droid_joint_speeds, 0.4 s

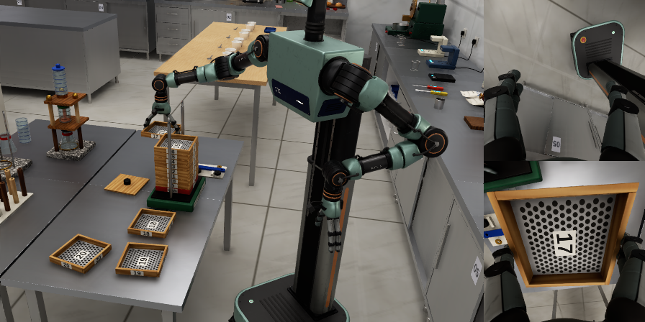R joints 1 62 56 65 -75 13, 344 -703 197, 0 0 -100, 72 -69 0, 126, tips 0 -82 141, 12 82 141, -12 82 141. L joints -59 23 138 12 -77 92, 118 278 164, 0 0 -100, -27 -96 -1, 126, tips 0 75 145, 12 -74 147, -12 -74 147. Torso joints 846. Base. Camera 1020 1252 1085, -44 -77 -45, -88 48 4

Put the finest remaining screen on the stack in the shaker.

[-0.03, 0.02, 0.00, 0.04, 0.02, -0.01, 0.00, 0.000, 0.000, 0.000, 0.000, 0.000, 0.000, 0.000, 0.000, 0.000, -0.02, -0.03, 0.01, -0.03, 0.01, -0.02, 0.00, 0.000, 0.000, 0.000, 0.000, 0.000, 0.000, 0.000, 0.000, 0.000, 0.000, 0.001, 0.001, 0.001]
